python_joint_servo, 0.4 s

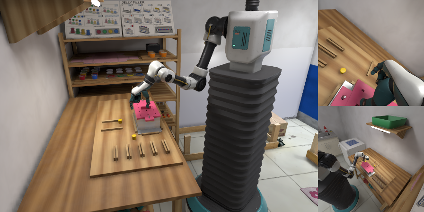R joints 12 9 104 -11 -84 32, 482 -328 160, 0 1 -100, 84 -54 0, 46, tips 15 5 124, 15 89 125, 6 44 74, -10 40 66, -22 39 60. Torso joints 455. Base. Camera 1171 526 630, -64 -66 -39, -71 70 -2
arm.servo_j([0.206, 0.151, 1.815, -0.189, -1.472, 0.554])
arm.gripper.move(0.046)
arm.move_thumb(0.015, 0.005, 0.124)
arm.move_index(0.015, 0.089, 0.125)
arm.move_middle(0.006, 0.044, 0.074)
arm.move_ring(-0.010, 0.040, 0.066)
arm.move_little(-0.022, 0.039, 0.060)
torso.move(0.455)
base.move(0.000, 0.000, 0.000)

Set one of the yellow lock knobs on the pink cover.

arm.servo_j([0.421, -0.008, 1.488, -0.348, -1.354, 0.557])
arm.move_index(0.016, 0.089, 0.125)
arm.move_ring(-0.010, 0.040, 0.065)
